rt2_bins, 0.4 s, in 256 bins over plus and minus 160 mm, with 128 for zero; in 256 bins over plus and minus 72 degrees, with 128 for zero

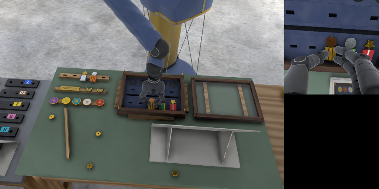R 579 -709 45, 0 0 -100, 64 77 0, 13, tips 0 -19 176, 15 17 178, -15 17 177. Base. Camera 1185 -1227 1094, -51 38 -78, 59 81 1

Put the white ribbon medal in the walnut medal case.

0 128 128 140 128 128 128 213 128 126 128 128 130 128 128 130 128 128 128 128
